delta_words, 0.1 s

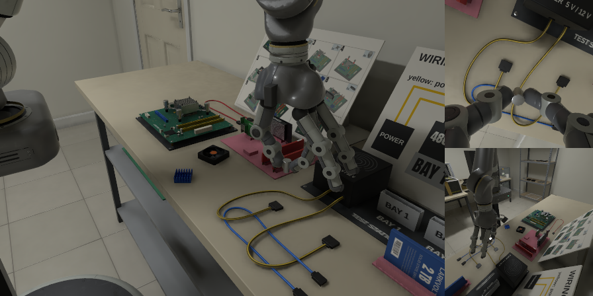R 110 312 534, 5 100 -4, 79 -7 -60, 11, tips 0 -19 176, 30 104 172, 0 15 178, -30 101 174. Camera 434, -1 47 88, 100 2 0

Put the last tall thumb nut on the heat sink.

R left 21 away 54 ccw 7 close 11t500505498i500499501m500493497r500500500
